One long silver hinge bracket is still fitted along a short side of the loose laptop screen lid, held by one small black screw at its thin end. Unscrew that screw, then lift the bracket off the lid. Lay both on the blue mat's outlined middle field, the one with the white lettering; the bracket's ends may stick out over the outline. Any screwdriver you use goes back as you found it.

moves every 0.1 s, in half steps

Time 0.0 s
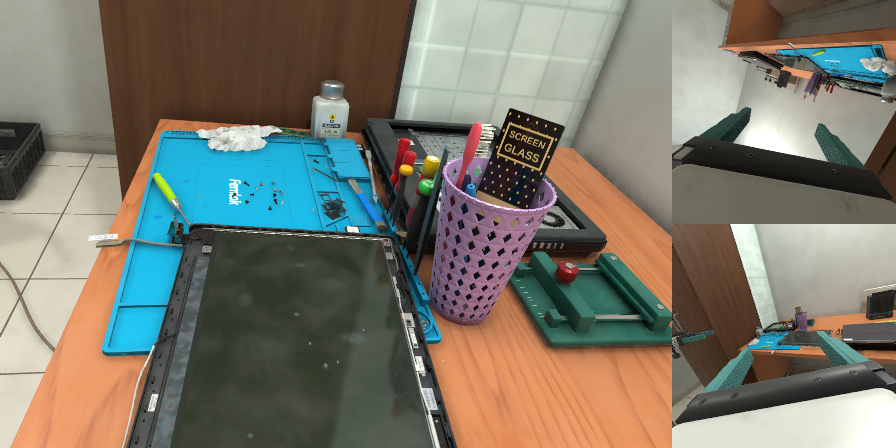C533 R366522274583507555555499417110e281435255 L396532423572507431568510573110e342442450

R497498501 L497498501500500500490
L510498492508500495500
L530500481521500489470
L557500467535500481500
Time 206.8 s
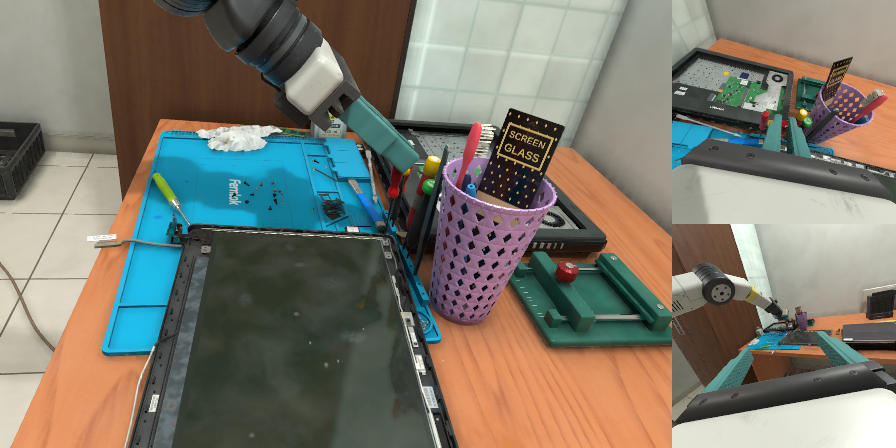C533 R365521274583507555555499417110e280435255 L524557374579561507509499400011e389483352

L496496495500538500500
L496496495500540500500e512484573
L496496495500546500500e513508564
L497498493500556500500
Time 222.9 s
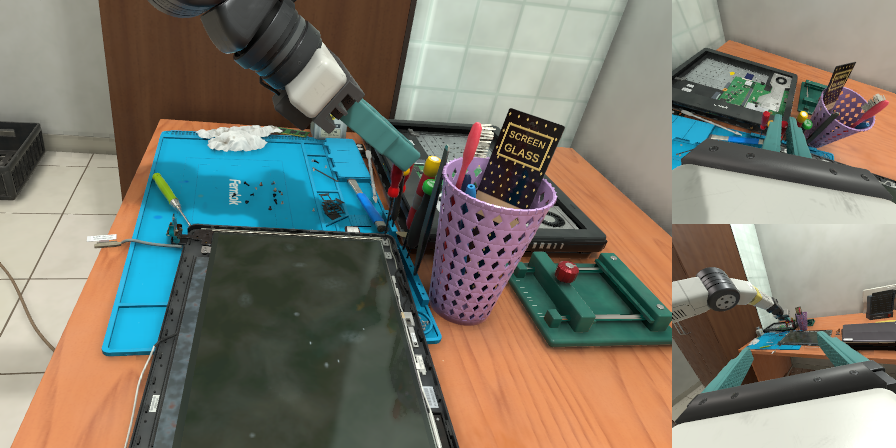C533 R365521274583507555555499417110e280435255 L524556374579560513517499401011e388488346

L496498495502534501500
L495498497500536500500
L496496495500536500500e514478569
L495496497500540500500
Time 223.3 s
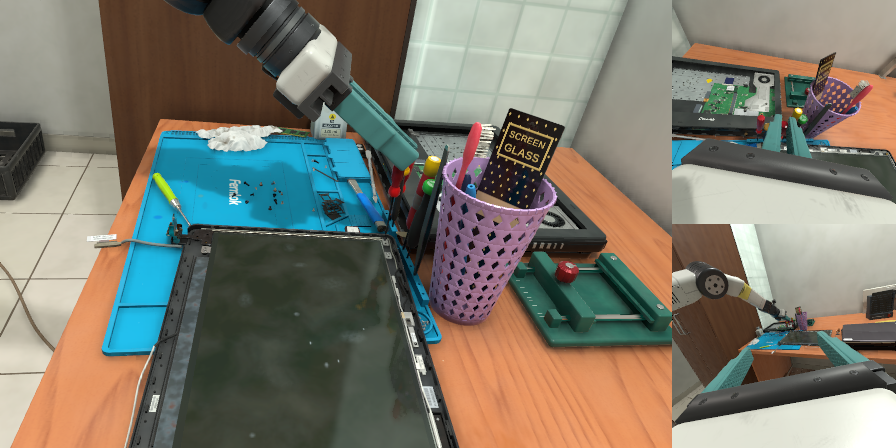C533 R365521274583507555555499417110e280435255 L524556372580560492491499400011e391477362

L496498495500550500500
L498498496500554500500
L497500498500548500500
L494502499500536500500
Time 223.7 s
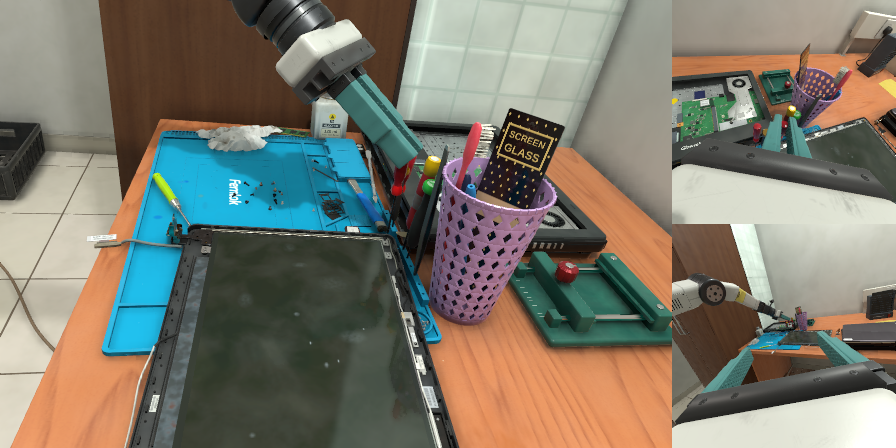C533 R366521274583507555555499417110e280435255 L524556372573560465457499410011e394482376

L491502499500526500500
L492500498500516500500
hold
hold
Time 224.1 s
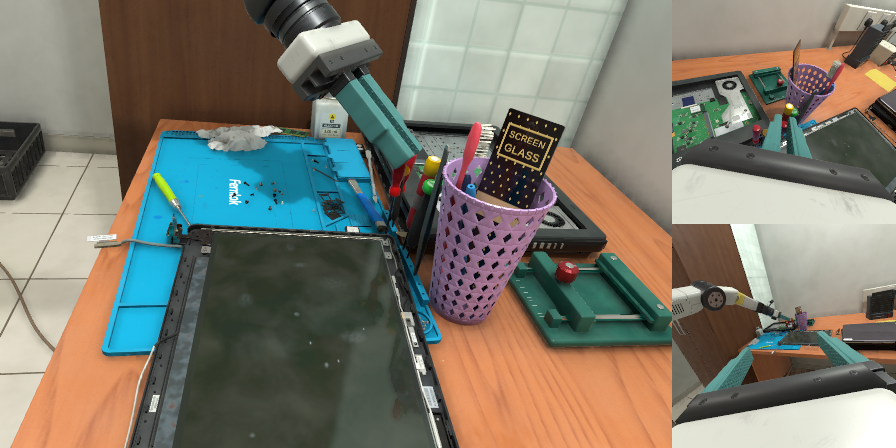C533 R366522274583507555555499417110e280435255 L524556372569559458449499414011e395487382

hold
L495508501
L496516502500498500500
L499512502500486500500
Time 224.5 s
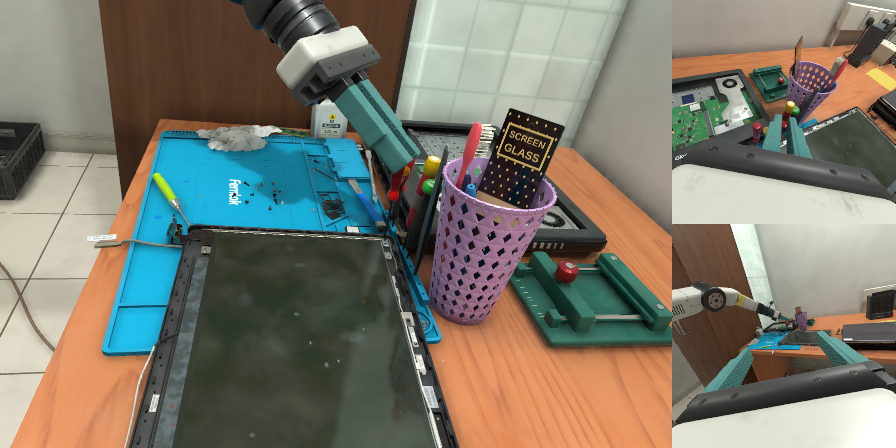C533 R365521274583507555555499417110e280435255 L524557372570559460450499413011e395488382

L500506500502472501500
L498506499502466501500
L497508501500464500500
L493508503498464499500
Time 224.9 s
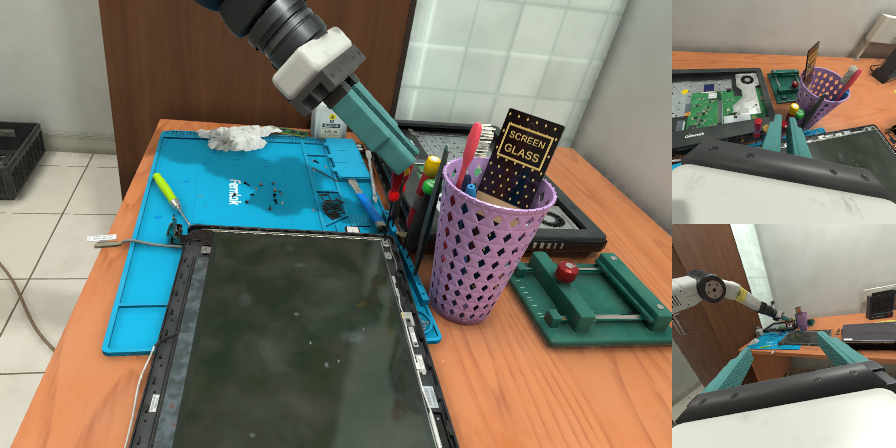C533 R365521274583507555555499417110e280435255 L524557372578559479474500403011e393480372

L495508501500464500500e492494451
L496508502499464502500e493506449
L493510503499466502500e493512454
L493510503499468502500e494522452
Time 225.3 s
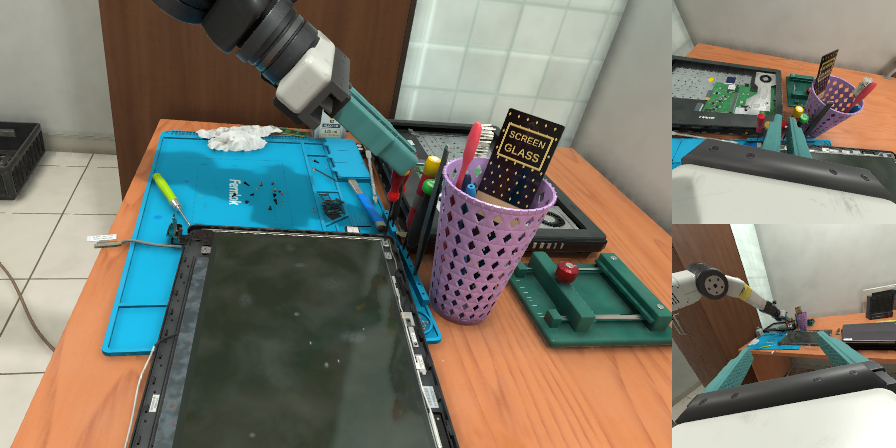C533 R365522274583507555555499417110e280435255 L524557373581559500500500400011e391478362

L493510503499470502500e492542437
L494510506497470501500
L494510506497470501500
L495508504499468502500
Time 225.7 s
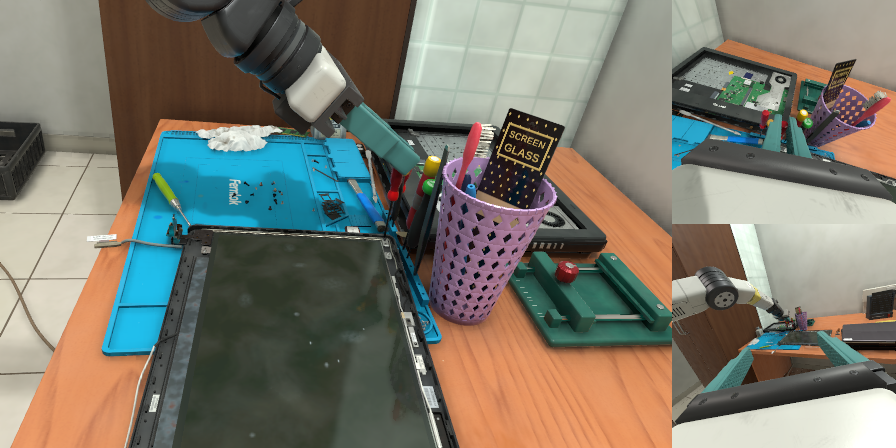C533 R365522274583507555555499417110e280435255 L524557374578560517522499402011e389487348

L496508500502466501500
L494508499503464499500
L496506500501464498500
L493504503498470499500
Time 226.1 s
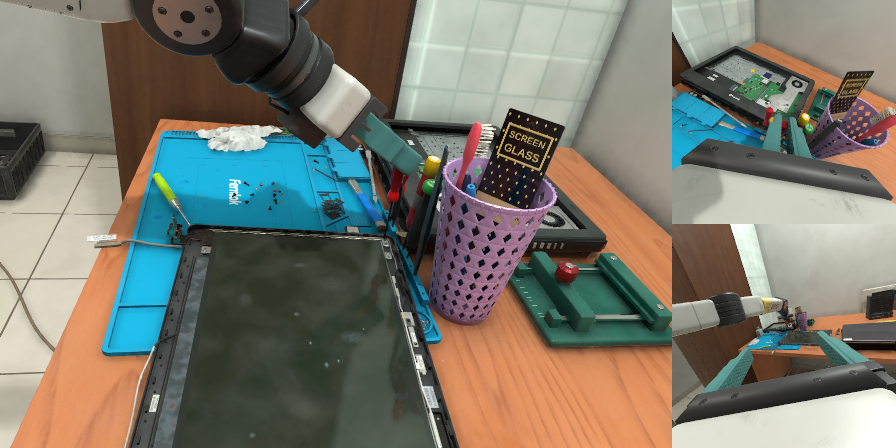C533 R365522274583507555555499417110e280435255 L524557374571559537546500411011e387505344

L493496503498484499500
L496490502497502501500
L501488498499522502500
L498488499500534500500
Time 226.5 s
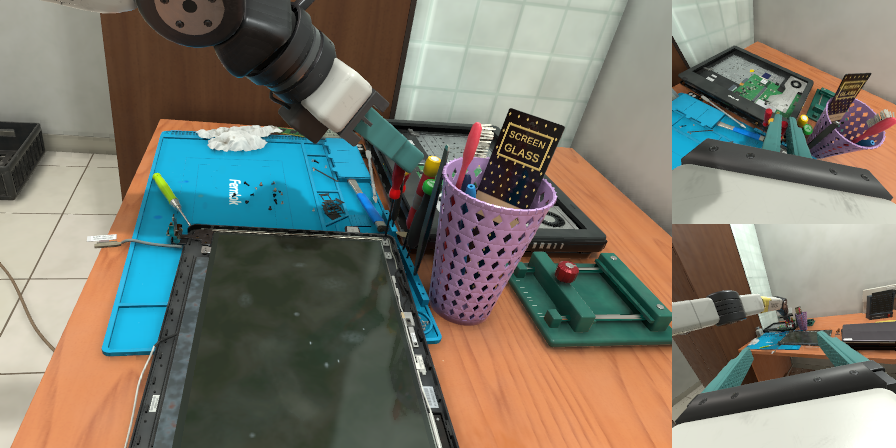C533 R365522274583507555555499417110e280435255 L524556373573560532540500408011e387504344

L497494501500534500500
L496498500500532500500e506434520
L496500502500532500500e512430545
L496500500500534500500e517426569
